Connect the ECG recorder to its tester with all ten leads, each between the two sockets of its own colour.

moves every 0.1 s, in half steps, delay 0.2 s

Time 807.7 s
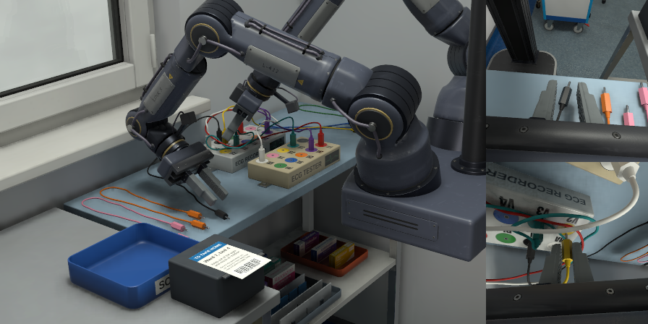C521 R490656695445583511480500402013e570546682 L488666627565556449438500422025e491576621

R502504499 L504498500500508500500
R500508500 L503498501500514500500
R500508500 L503500501498518501500
R502508499 L504500500498520501500
R504510499 L504502499500522500500
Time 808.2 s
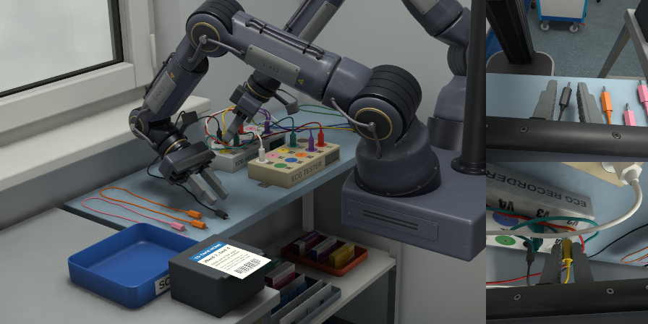C521 R489658695445583511480500402013e569547682 L488666627561556444432500427025e492576623

R504508499 L502510499500518500500
R502506499502502499500 L502524499500510500500
L502530499500506500500
L502526499500502500500
L501516502
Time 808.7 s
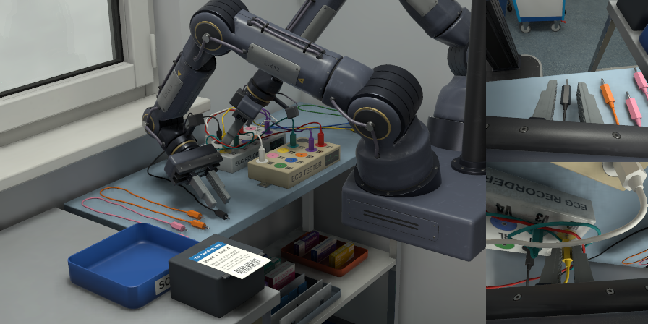C521 R489659695445583513479501402013e568548679 L488670627552556435422500438025e492578627

hold
L502500499
hold
hold
R504510500499498498500 L502498499500500500475
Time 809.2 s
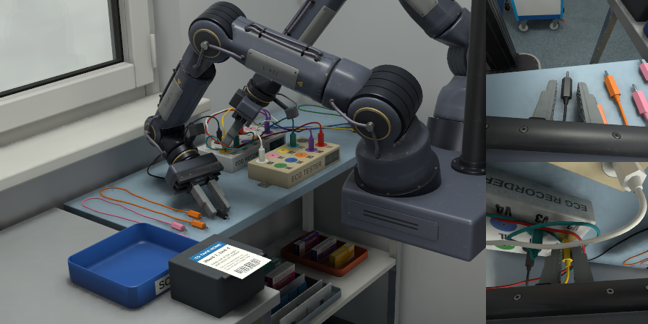C521 R489660695445583513479501402013e568548680 L488673627552556435422500438025e492580628

R504518500
R506526500499500496500 L503498501
R506532500
R506534500500500494500
R506530500
hold
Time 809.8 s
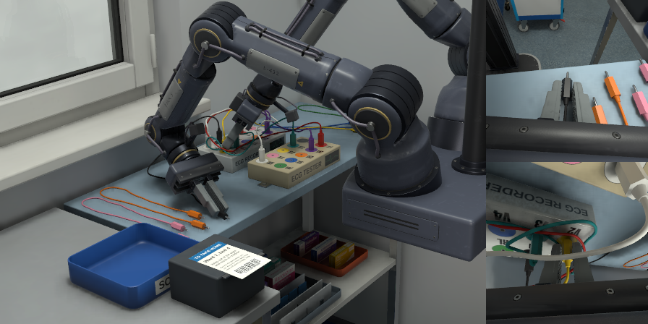C521 R489662695445582512479500402013e566550679 L488673627552556435422500438013e492580628

R506526500500500494512
R506516500499500496500
R504506500499500498500
R504504500
hold
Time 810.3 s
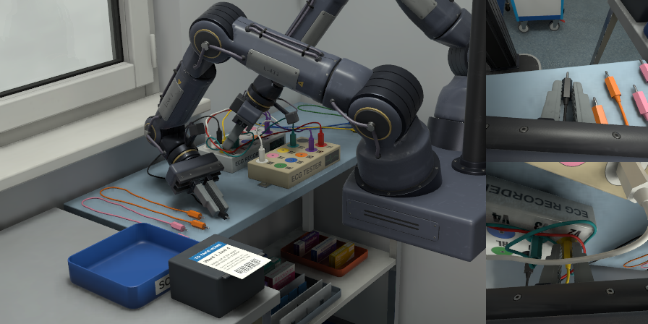C521 R489663695445583512479500402024e566550679 L488673627552555435422500438013e492580628

R502496499
hold
hold
hold
R508468499499498498500 L502468499504500505500
R516438498496498495500 L504434500510502509500
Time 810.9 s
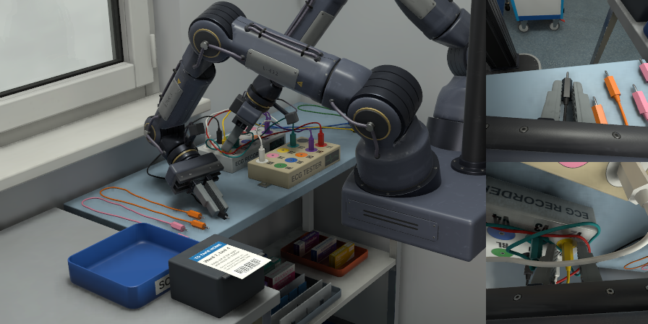C521 R489663695445583512479500402026e566550680 L488673627552556435422500438013e492580628

R523420500490498485500 L509416507520504514500e530406454
R527422505484496474500 L515416516526506518500
R533424513480496471500 L519424527530510518500
R546436519480498469500 L524438536532514516500
R557446527481502467500 L530446546531518514500
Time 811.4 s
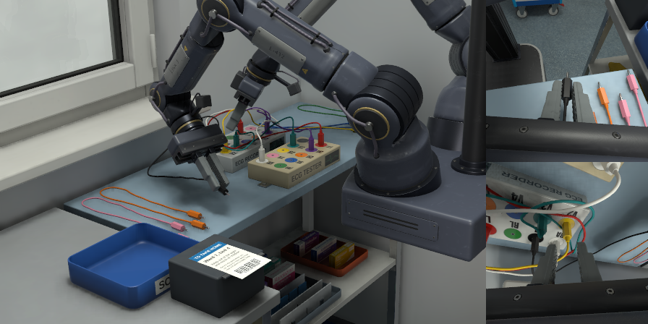C521 R494646696457590504481495402026e581542700 L490655629542571444419501441013e501556617

R567458535485506465500 L534454556530520512500
R576470544487508464500 L540462566530522510500
R584480552487508466500 L542470572530522506500
R591486560489508466500 L544474577529524504500
R594494561492508467500 L547476578529524504500
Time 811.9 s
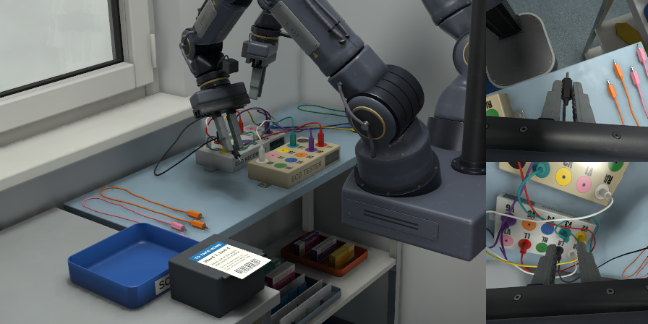C521 R509635704483598491475487404026e589541709 L497643642525588459411505456013e511544610

R597498564492510467500 L549480584529524504500
R597502564492510469500 L550482586529526502500
R592508563494508468500 L550486586530526499500
R592510563494508468500 L550488586530526499500
R589514560494506468500 L546492583527526498500
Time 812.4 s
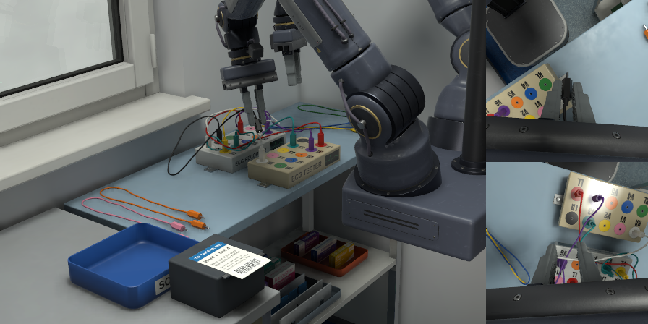C521 R533633720512598483464488408026e596541715 L509638664515597479403511480013e517540611

R592518561494506466500 L547494585529528498500
R587524559491506465500 L546498581529526498500
R578528554491506465500 L543500574529524498500
R570536548488504464500 L542504572531524497500
R559544537488502464500 L537508565533522496500e480520514
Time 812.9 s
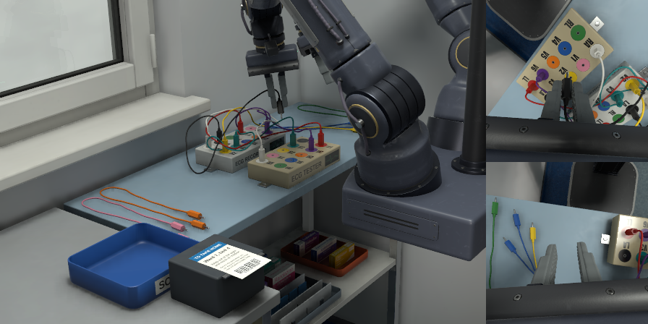C521 R560638739542587473454495411026e594549724 L523636689514599505402514510013e517542618

R545554528487502464500 L533514558533520498500
R531560520487502466500 L529520549533518498500
R520568514486500469500 L524530536536514499500
R511574507488500473500 L519540527538510498500
R504564500492500486500 L512550515534504500500
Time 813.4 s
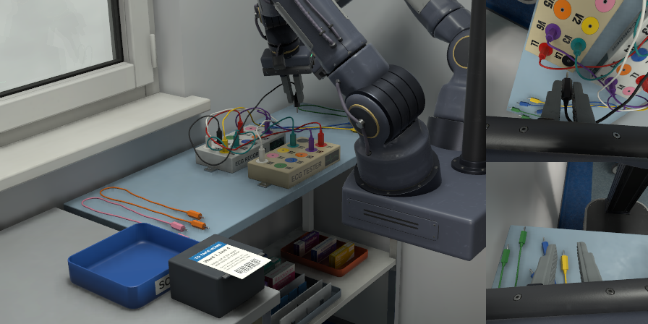C521 R572653748567564462451500413026e582569734 L532640706520593531406509533013e512546620

R503550497499500496500 L508554505529498502500
R503528497 L506554500518496502500
L504548499
L501530497500500500500
R499498498 L499510498
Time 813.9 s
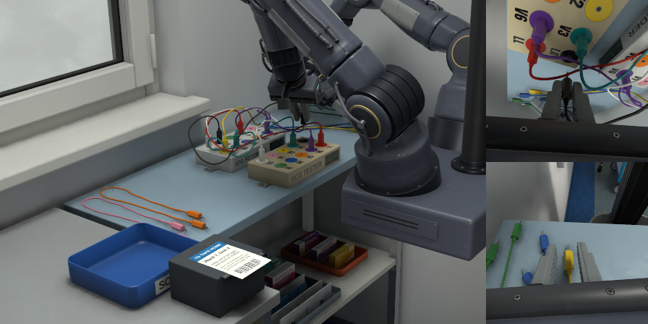C521 R573666749572556459451500413026e577581736 L535654709520583552406500535013e510551625

L499500498
hold
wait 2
L500500496
R500498496
hold
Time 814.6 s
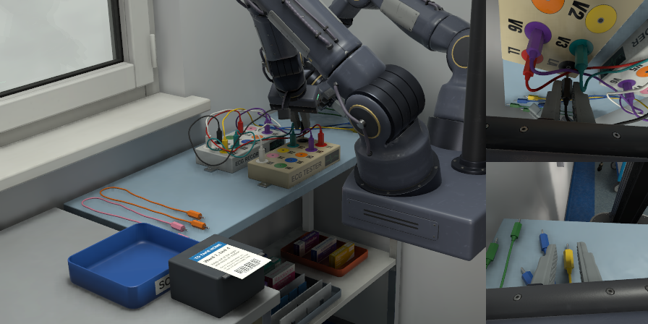C521 R573666749572556460451500413026e577581736 L535657709520583552407500536013e509551626

hold
hold
R500510500500498500500 L499502498
R499520503 L499506498503500501500
R501524502500498500500 L499510498
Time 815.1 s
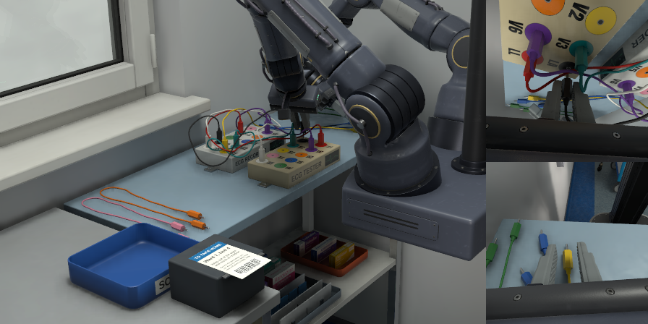C521 R573667748572556460452500412026e577581736 L535657709520583552407500536013e509551626

R502524499 L501510497
R501520497 L501510497
R501514497 L501512497
L500518496498500501500
R500502500500500500475 L500522496496500501500
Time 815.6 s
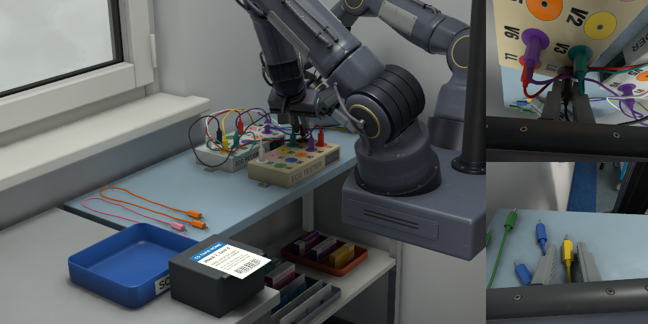C521 R573673749573556461452500412026e575586737 L535659709519583553407499536013e509552627

L500522494496498501500
L500528494
L500530494
L500526494496500500500
L500526494
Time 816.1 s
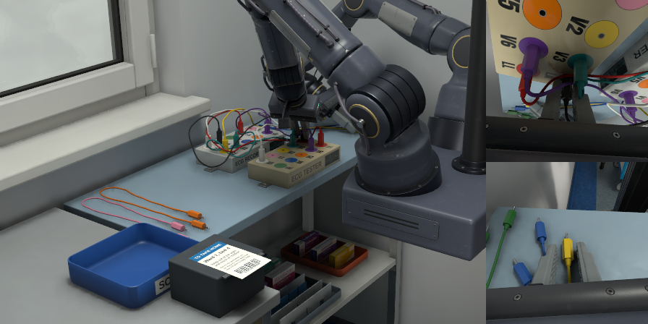C521 R573673749573556460452500412014e575586737 L535662709519583552407498536013e510553630

L500526494496498500512
L500516494497498499500
L500508496499498498500
L500506496
hold
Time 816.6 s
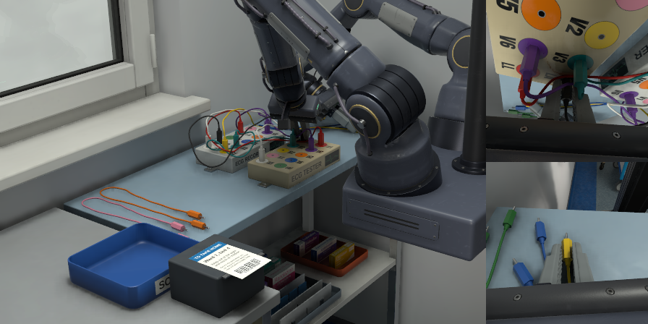C521 R573673749573556460452500412013e575587737 L535662709520583552407499536016e509554629

R501498497
hold
hold
hold
R501468497501500504500 L498470490498500501500
R499436498506500511500 L495438482493498503500
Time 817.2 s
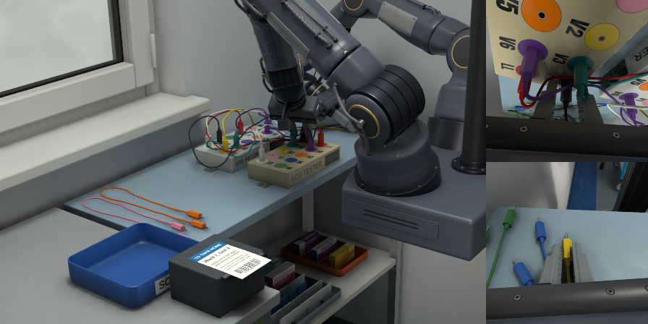C521 R573673749573556460452500412013e575586737 L535663709519583552407499536025e509554630

R497418493510500522500e545404489 L490418474483494506500
R493418488511500530500 L486418469474492510500
R487424483512502536500 L479426461467488510500
R480436475509502535500 L472444453469482508500
R468444467507500536500 L463458448471478507500
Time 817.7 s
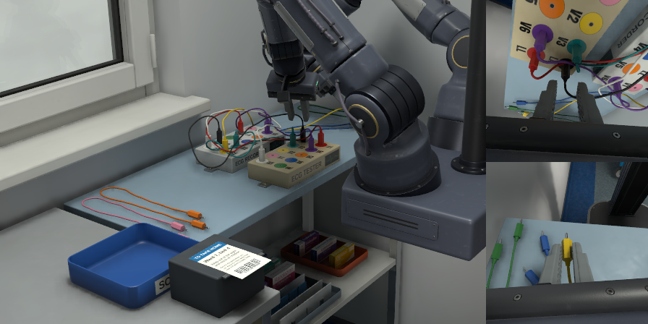C521 R572655747561571465453498412013e588561733 L532645703512591540405499531025e518541619

R461452459505498536500 L458468441471476507503
R454460451503498537500 L454478434471476507500
R450464446503498537500 L450482429472474504500
R443470440502496538500 L446488426473472502500
R440476437501494536500 L446494424475472501500
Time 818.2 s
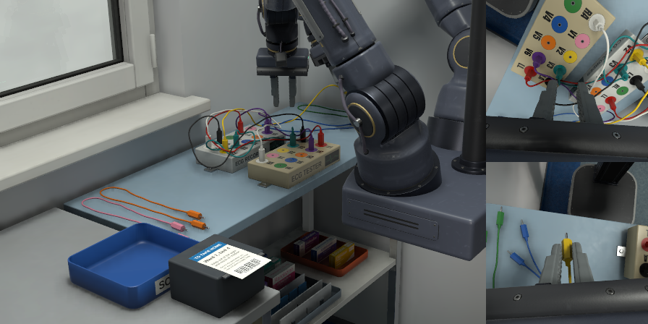C521 R561642737533589470456487411013e601545724 L521636688501599514401500511028e523536612

R434480433501492536500 L442498421474472499500
R433482429502490538500 L440500420476472498500
R433486431502490538500 L442504419475472497500
R436490432503490537500 L442506419474472495500
R439496435505490535500 L443508423476472494500
